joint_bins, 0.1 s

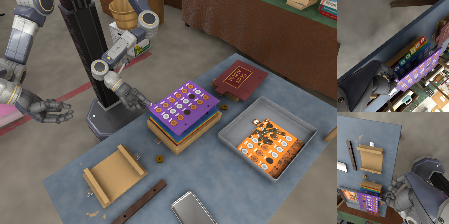R joints 61 59 -38 74 80 -106 119, 536 -353 213, 49 85 -20, -10 -18 -98, 19, tips 15 30 124, 24 64 125, 6 64 125, -10 40 66, -22 40 59. L joints -22 65 -86 52 6 -86 -91, 607 -95 101, 98 16 13, -9 -21 97, 0, tips 15 -42 123, 23 -57 125, 7 -55 124, -10 -43 56, -22 -41 51. Torso joints 566. Base. Camera 1064 -380 727, -47 40 -79, 66 75 -2

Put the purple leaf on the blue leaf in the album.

128 128 128 128 128 128 128 51 128 128 128 128 128 128 128 128 128 128 128 128 128 128 128 128 128 129 127 129 129 128 1 128 128 128 128 128 128 128 128 128 128 128 128 128 128 128 128 128 128 128
